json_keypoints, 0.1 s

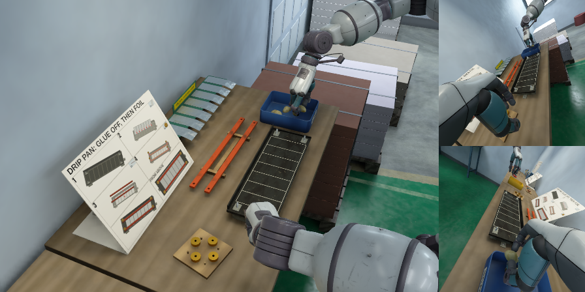R 665 -172 90, -1 -2 -100, 25 97 -2, 12, tips 25 34 134, 27 77 136, 9 56 78. L 583 517 164, 10 -14 -98, -57 81 -17, 34, tips 21 -31 153, 30 -85 155, 6 -85 154. Base. Camera 425 1113 962, 31 -71 -64, -92 -40 0
{"right": {"points": [665.3, -169.6, 209.7, 660.5, -186.9, 90.0, 668.6, -156.2, 89.5], "thumb": [24.7, 34.4, 134.0], "index": [26.6, 76.8, 135.9], "middle": [8.8, 56.3, 78.3]}, "left": {"points": [570.8, 534.3, 282.3, 567.6, 538.9, 159.5, 598.1, 495.5, 168.9], "thumb": [21.5, -30.9, 153.3], "index": [29.8, -85.3, 154.9], "middle": [5.9, -85.2, 154.4]}, "base": [0.0, 0.0, 0.000]}

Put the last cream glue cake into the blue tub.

{"right": {"points": [664.3, -215.1, 203.7, 659.9, -229.5, 84.2, 665.0, -210.1, 83.3], "thumb": [23.7, 38.8, 131.6], "index": [28.2, 68.1, 131.4], "middle": [8.9, 56.3, 78.2]}, "left": {"points": [570.6, 534.1, 281.5, 567.1, 538.9, 158.6, 597.7, 495.3, 168.0], "thumb": [21.7, -30.9, 153.4], "index": [29.8, -85.5, 155.0], "middle": [5.9, -85.4, 154.5]}}
